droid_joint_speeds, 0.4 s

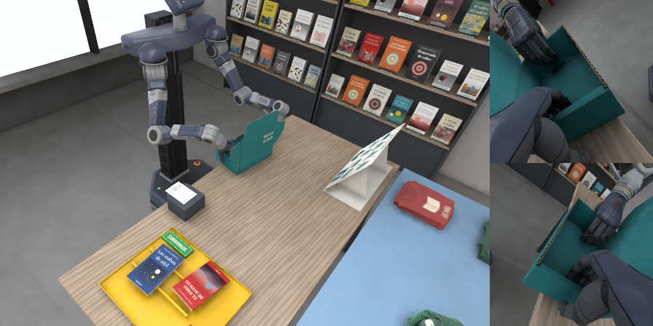R joints 36 39 -45 81 61 -92 -61, 495 -146 45, 0 -1 -100, 19 98 -1, 36, tips 15 24 124, 21 74 125, 4 75 125, -13 73 122, -27 72 109. L joints 7 43 -19 59 50 -95 -81, 537 75 17, 1 -1 -100, 8 100 -1, 73, tips 15 -3 124, 20 -91 125, 4 -92 125, -12 -91 121, -27 -93 108. Torso joints 563. Base. Camera 1273 -1070 1088, -44 61 -66, 77 63 7

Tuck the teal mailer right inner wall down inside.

[0.05, -0.05, 0.02, -0.03, 0.02, 0.01, -0.10, 0.67, 0.000, 0.010, 0.000, 0.000, 0.000, 0.000, 0.000, 0.000, 0.000, 0.000, 0.000, 0.000, 0.000, -0.008, 0.000, 0.00, 0.00, 0.00, 0.00, 0.00, 0.00, 0.00, 0.23, 0.000, 0.000, 0.000, 0.000, 0.000, 0.000, 0.000, 0.000, 0.000, 0.000, 0.000, 0.000, 0.000, 0.000, 0.000, 0.000, 0.000, 0.000, 0.000]
